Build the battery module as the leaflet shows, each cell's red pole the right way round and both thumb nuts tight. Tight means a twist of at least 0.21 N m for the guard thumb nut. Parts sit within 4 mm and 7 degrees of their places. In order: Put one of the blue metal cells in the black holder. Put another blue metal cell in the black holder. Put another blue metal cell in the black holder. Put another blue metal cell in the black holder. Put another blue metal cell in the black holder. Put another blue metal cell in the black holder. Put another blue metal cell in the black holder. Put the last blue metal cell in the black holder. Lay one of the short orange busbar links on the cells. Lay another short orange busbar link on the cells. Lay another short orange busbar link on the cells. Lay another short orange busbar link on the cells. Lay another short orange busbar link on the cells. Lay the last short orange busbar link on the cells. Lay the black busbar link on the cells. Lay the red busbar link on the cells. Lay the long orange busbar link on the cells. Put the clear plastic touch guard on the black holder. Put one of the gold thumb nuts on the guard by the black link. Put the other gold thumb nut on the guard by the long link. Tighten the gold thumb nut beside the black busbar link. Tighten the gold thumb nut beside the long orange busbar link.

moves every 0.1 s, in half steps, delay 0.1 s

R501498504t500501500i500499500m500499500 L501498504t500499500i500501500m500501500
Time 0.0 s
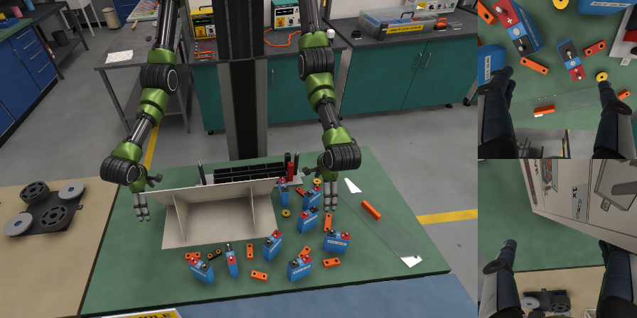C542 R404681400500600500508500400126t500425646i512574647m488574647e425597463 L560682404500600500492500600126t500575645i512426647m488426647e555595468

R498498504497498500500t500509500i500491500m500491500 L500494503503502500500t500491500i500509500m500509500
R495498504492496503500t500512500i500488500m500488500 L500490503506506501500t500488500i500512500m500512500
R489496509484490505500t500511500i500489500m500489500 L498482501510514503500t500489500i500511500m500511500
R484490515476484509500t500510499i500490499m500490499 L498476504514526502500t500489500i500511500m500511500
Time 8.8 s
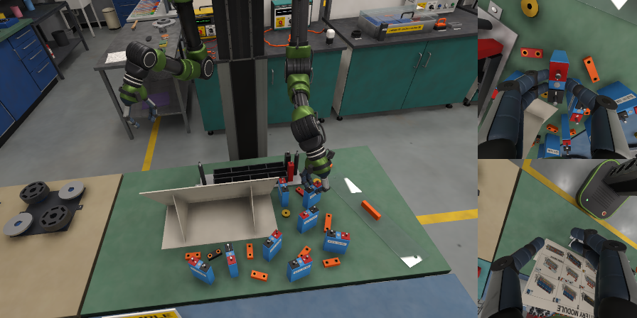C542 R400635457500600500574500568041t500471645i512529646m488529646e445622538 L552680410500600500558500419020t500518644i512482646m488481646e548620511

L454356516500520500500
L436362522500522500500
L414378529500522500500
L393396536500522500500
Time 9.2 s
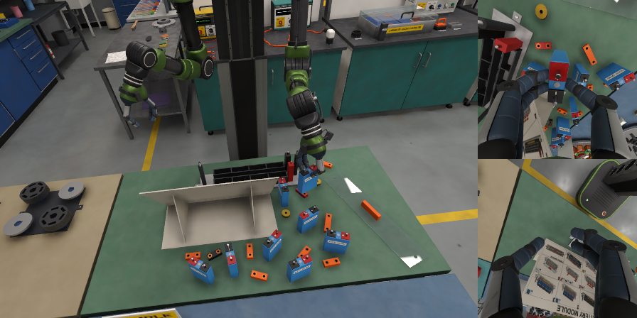C542 R400635457500600500574500568041t500471645i512529646m488529646e445622538 L544659413500600499549500413020t500518644i512482646m488481646e547620512

L375420542500522500500
L363444546500522500500
L355468548501522502500
L351490550501522502500
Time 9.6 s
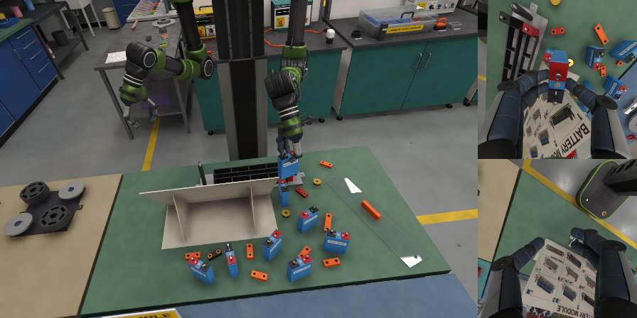C542 R400635457500600500574500568041t500471645i512529646m488529646e445622538 L524649419500600499539499408020t500518644i512482646m488481646e543620514

L350506549501522502500
L352520548500522500500
L353532549500522500500
L355542548501522502500
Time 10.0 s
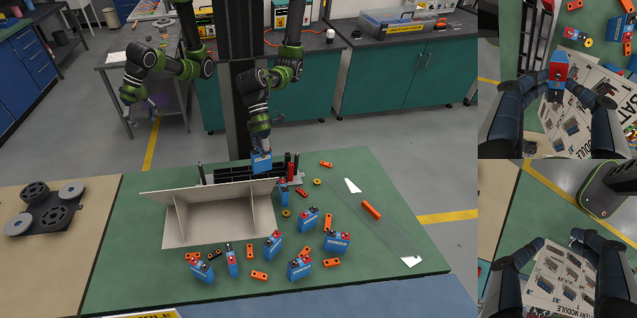C542 R400635457500600500574500568041t500471645i512529646m488529646e445622537 L502652426500600499528499404020t500518644i512482646m488481646e538620515

L359552547501522502500
L362558545500522503500
L374568543498520501500
L386576539498518501500
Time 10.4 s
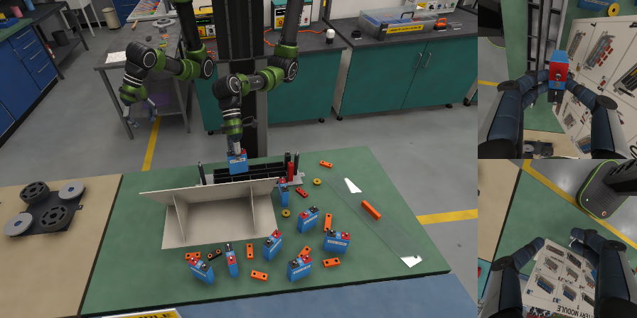C542 R399635457500600500574500568041t500471645i512529646m488529646e445622537 L480660432500600500517499401020t500518644i512482646m488481646e533619515

L412576531501516502500
L439570523
L467552513
L485534507500504503500
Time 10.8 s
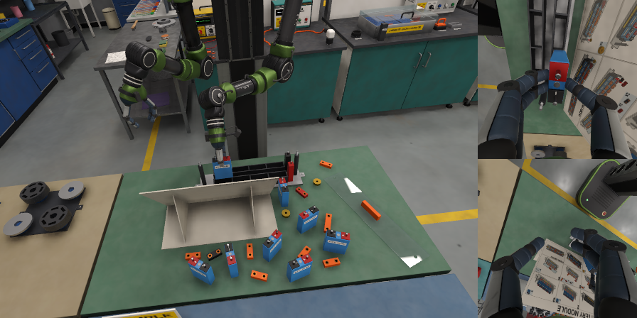C542 R399635457500600500574500568041t500471645i512529646m488529646e445622537 L468672436500600500510500401020t500518644i512482646m488481646e529618514

L495516504498502501500
Lt500474487i500524489m500524489
hold
hold
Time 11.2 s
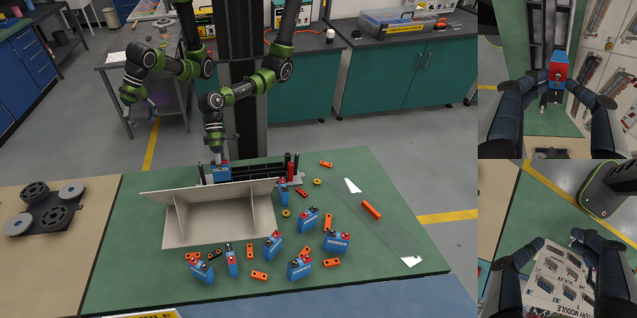C542 R400635457500600500574500568041t500471645i512529646m488529646e445622537 L468674436500600500509500400020t500518644i512482646m488481646e528618514

hold
L503498500501500502500
L504502499
L504506499504498502500
L504508499504498502500
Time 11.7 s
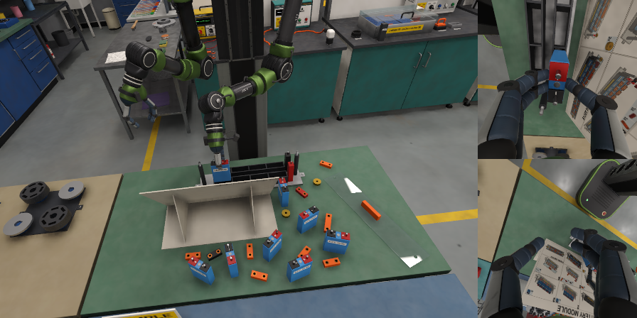C542 R399635457500600500574500568041t500471645i512529646m488529646e445622537 L468675436499600501509501400020t500518644i512482646m488481646e528618514

L503508500
L504510502
L502510503
L502510503
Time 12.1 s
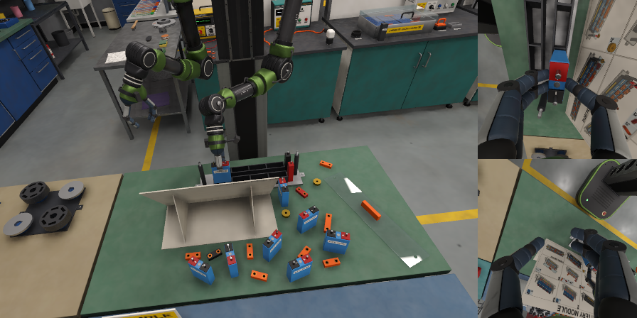C542 R399635457500600500574500568041t500471645i512529646m488529646e445622537 L468677436499600502510502401020t500518644i512482646m488481646e528618513

L502508503
L501504502
hold
hold
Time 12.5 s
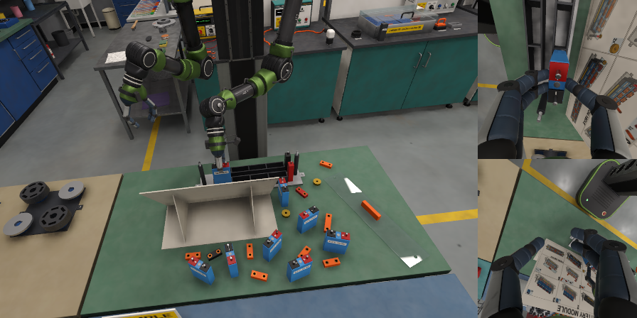C542 R399635457500600500574500568041t500471645i512529646m488529646e445622537 L468678436499600502510502401020t500518644i512482646m488481646e528618513

hold
R497496502500506500500 L502504503
R491492502500512500500 L502512503
R479488499500524500500 L502524503
R468482497500534500500 L501534502
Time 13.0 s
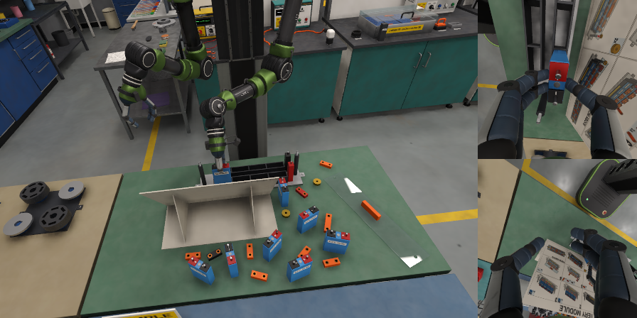C542 R398635457500600500577500564041t500471645i512529646m488529646e445622536 L468680436499600502510502401020t500518644i512482646m488481646e528618513

R460480498500542500500 L501536502
R458478498500544500500 L501532502
R465480497500540500500 L501522502
R473484498501530502500 L501516502t500480492i500519493m500519493
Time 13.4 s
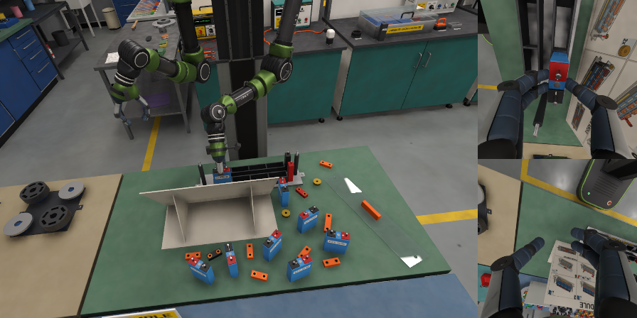C542 R392632456501600500589500546041t500471645i512529646m488529646e441623529 L468686436499600502510502401020t500518644i512482646m488481646e528618513

R486490501501520502500 Lt500493498i500507498m500507498
L502500503t500501500i500499500m500499500
R500496503 Lt500502500i500498500m500498500
L502494503t500502500i500497500m500497500
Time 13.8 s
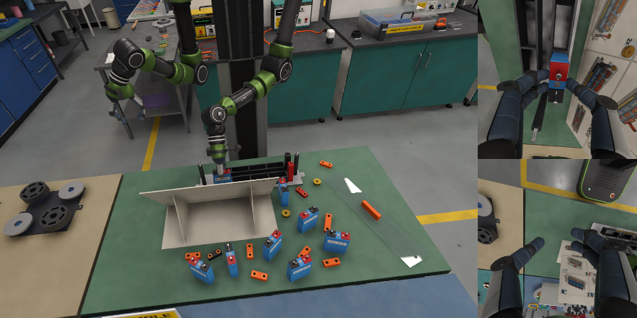C542 R390631456500600500593500538041t500471645i512529646m488529646e440623527 L468687436499600502510502401024t500521645i512480647m488480647e528618513

L502488503t500503500i500496500m500496500
L501478502t500504500i500496500m500496500
L499454498500498500500t500508500i500494500m500494500
L495426494500494500500t500506500i500495500m500495500
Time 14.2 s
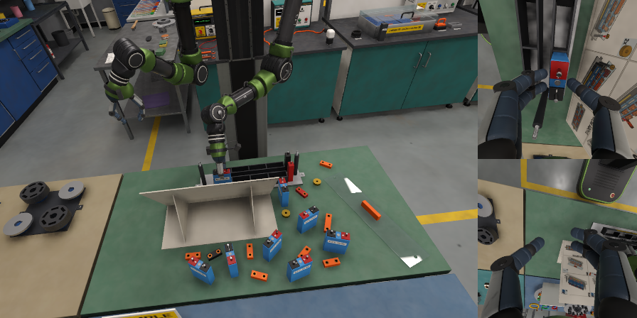C542 R390631456500600500593500538041t500471645i512529646m488529646e440623526 L468684436499600502510502401033t500526645i512475647m488475647e528618513

L489396483500488500500
L483376472500482500500
L475364461499478498500
L471360454499476498500
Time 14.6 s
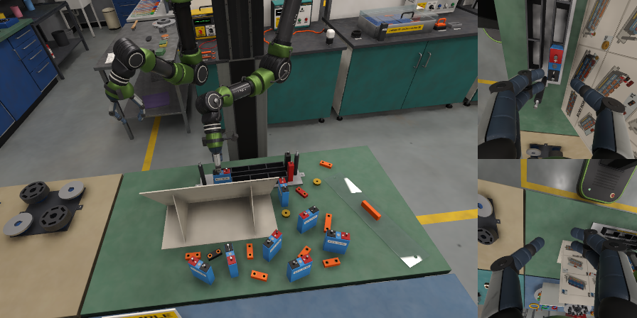C542 R390631456500600500593500538041t500471645i512529646m488529646e440623526 L466667432499600502518502402041t500529645i512472647m488472647e525616510

L465358449499474498500
L464360447499474498500
L465362446499474498500
L469370451499474498500
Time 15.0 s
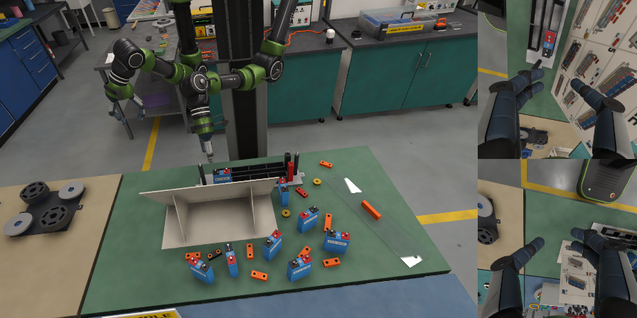C542 R390631456500600500593500538041t500471645i512529646m488529646e440623526 L460646424499600501531501405041t500529645i512472647m488472647e515609500

L475392459499478498500
L482418471499484498500
L489450483
hold
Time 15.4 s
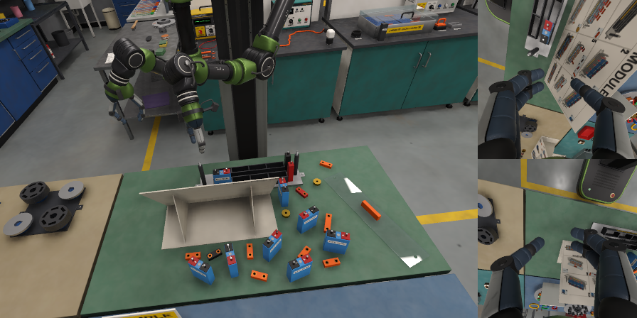C542 R390631456500600500593500538041t500471645i512529646m488529646e440623526 L456632418500600500540500408041t500529645i512472647m488472647e508602493

hold
hold
hold
hold
B503499503
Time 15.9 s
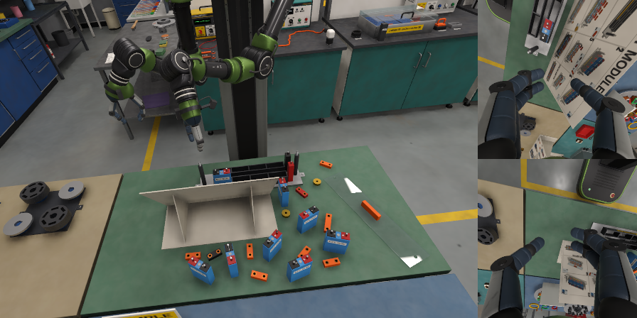C542 R390631456500600500593500538041t500471645i512529646m488529646e440623527 L456631418500600500541500409041t500529645i512472647m488472647e507601492

B510498512
B522495526
B533493539
R503502490 B543491550
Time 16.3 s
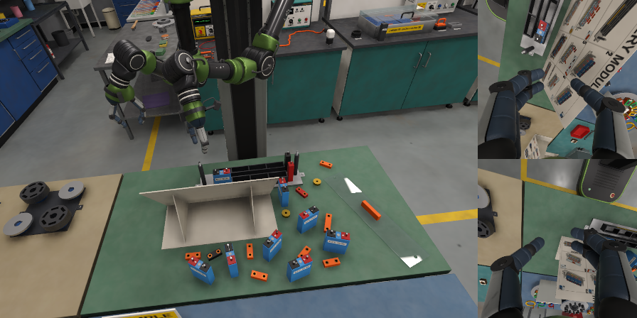C542 R395630444500600500590500544041t500471645i512529646m488529646e440623515 L463630409500600499546499411041t500529645i512472647m488472647e510601485

B550491558
B555490563
B557490565
B555490564
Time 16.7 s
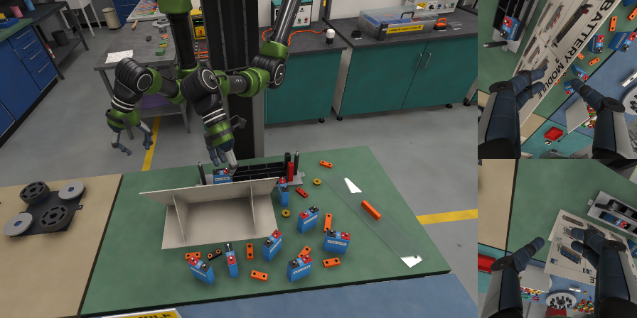C542 R413631404500600501581500559041t500471645i512529646m488529646e446623485 L487631382500600500561500421041t500529645i512472647m488472647e519601467

B550491559
B543492551
B534493540
B523495528
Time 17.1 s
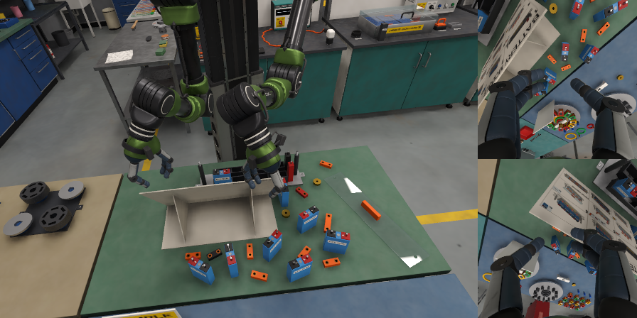C542 R435631375500600501572500570041t500471645i512529646m488529646e454623460 L511631365500600500572500431041t500529645i512472647m488472647e530602454

B511497514
hold
hold
hold
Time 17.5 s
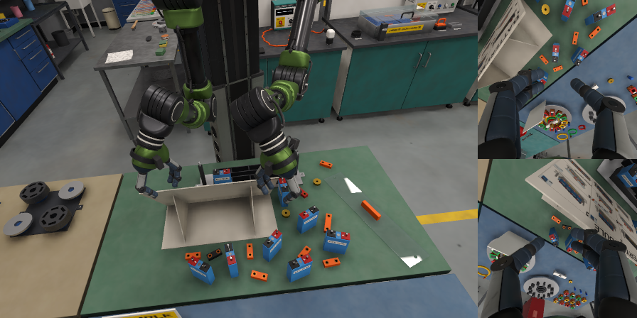C542 R438631372500600500570500572041t500471645i512529646m488529646e456623457 L514631363500600500574500433041t500529645i512472647m488472647e531602452

hold
hold
hold
hold
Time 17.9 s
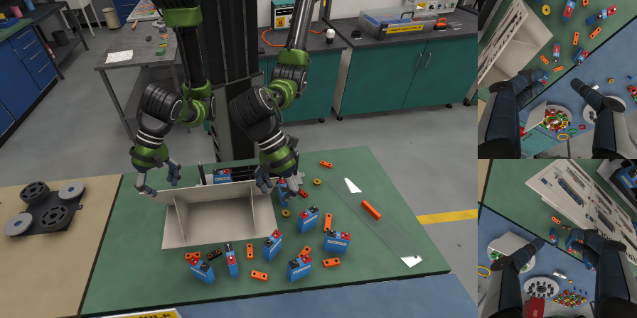C542 R438631371500600500570500572041t500471645i512529646m488529646e456623456 L514631363500600500574500433041t500529645i512472647m488472647e531601452

hold
hold
L499512506
L500530503
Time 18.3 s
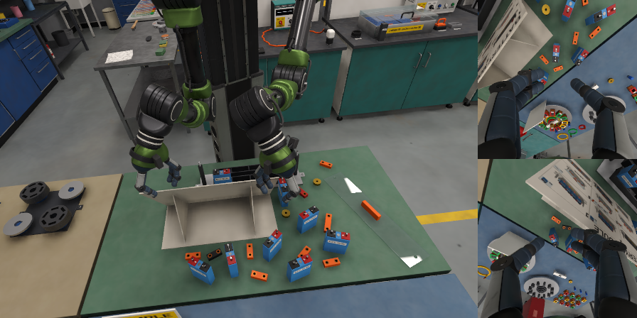C542 R438631372500600500570500572041t500471645i512529646m488529646e456623456 L514631363500600500574500433041t500529645i512472647m488472647e531602452

L500562503
L497588502
L497610505
L495622507
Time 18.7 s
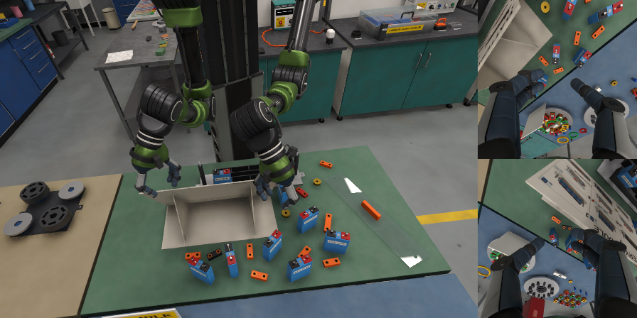C542 R438631372500600500570500572041t500471645i512529646m488529646e456623456 L514643363500600500574500433041t500529645i512472647m488472647e532603454

L493628508
L493630508
L495630507
L497622505
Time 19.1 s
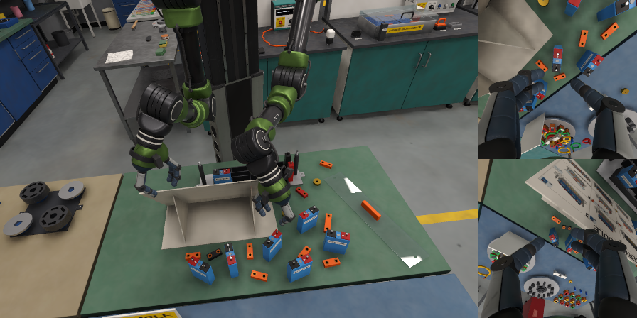C542 R438631372500600500570500572041t500471645i512529646m488529646e456623456 L512662363500600500574500433041t500529645i512472647m488472647e532604455

L498602504
L498580504
L498552504
L501532504
